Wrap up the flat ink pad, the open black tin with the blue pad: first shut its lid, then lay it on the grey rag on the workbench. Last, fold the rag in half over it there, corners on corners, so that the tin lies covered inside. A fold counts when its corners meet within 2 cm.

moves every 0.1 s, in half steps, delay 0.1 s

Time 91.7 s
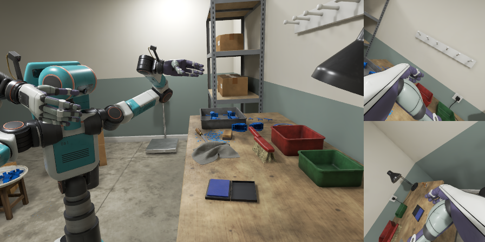C514 R424520413587520546539530413093t515490622i521603619m504605623r487605619l472601598e338572386 L508507512566530432426513434093t515510622i521397619m504395623r487394619l472399598e466538597

hold
Lt500502500i500498499m500499500
Lt500509498i500490495m500494497r500497499
Lt498518493i500480488m500485491r500494497l499494496
Lt500522487i500476482m500479485r500481488l499489492
Lt502518486i500484486m500481485r500476482l498483485
Lt500510489i500493492m500490490r500482485l498485484
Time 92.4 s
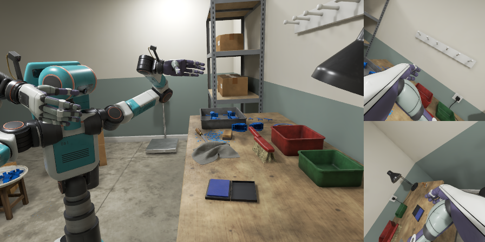C514 R424520413587520546539530413093t515490622i521603619m504605623r487605619l472601598e338572386 L508507512566530431426513434093t515533611i521372603m504374609r487377609l470388590e466538597

Lt500504495i500497496m500494494r500491491
Lt499501498i500499498r500497496
Ll499497496
Lm500499499
L504504501502502501500
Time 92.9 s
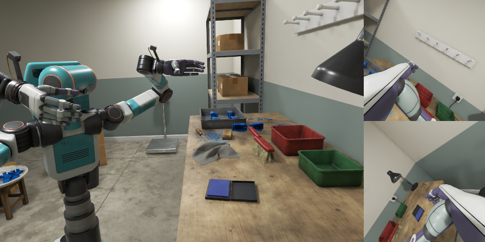C514 R424520413587520546539530413093t515490622i521603619m504605623r487605619l472601598e338572386 L508507512566530431426513434093t515537605i521370599m504368603r487367599l468377577e466538597

L510510499506502505500
L518518499509504508500
R498498501 L524524497512508511500e508518498
L532532495515512514500e510524497
L538538493519514515500e514526492
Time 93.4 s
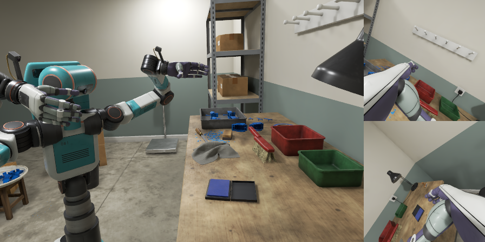C514 R424520413587520546539530413093t515490622i521603619m504605623r487605619l472601598e338572386 L513513511559542431421512440093t515537605i521370599m504368603r487367599l468376577e468543596

L540546486522518517500e519532488
L541554482522522519500e521534486
L539560476525528520500
L539564468526534517500e523530479
L540570457526538517500e524534474
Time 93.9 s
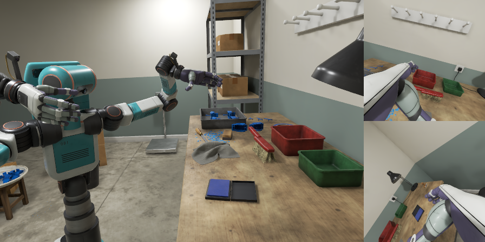C514 R424520414587520545539530413093t515490622i521603619m504605623r487605619l472601598e337572386 L524529504532566432407508464093t515537605i521370599m504368603r487367599l468376577e474552591

Re500500500 L535572450527544515500e530536466
L528574440526550511500e534538459
L522570431524554505500e534536453
L517570422523558501500e535532442
L511568409520562498500e537528429
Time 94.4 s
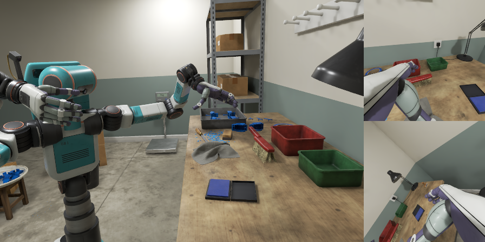C514 R424520414587520546539530413093t515490622i521603619m504605623r487605619l472601598e338572386 L530550488495583444401503512093t515537605i521370599m504368603r487367599l468376577e483562579

R498500499 L505564403519562494500e534518430
L499558404518562489500e530506431
R500498500 L496552401516564485500e525500430
R500498500 L492546402513562482500e524494424
L489540407512560476500e518490428
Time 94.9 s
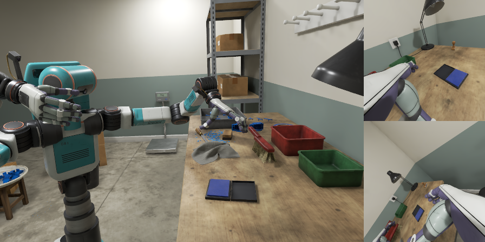C514 R424520413587520545539530413093t515490622i521603619m504605623r487605619l472601598e337572386 L529566461477592468426505567093t515537605i521370599m504368603r487367599l468376577e491564558

L491534411511558472500e515482429
L492526415508556471500e511474430
L495520420507552469500e507470431
R498498501 L498514428507546467500e504468434
L501508433506542465500e499466440
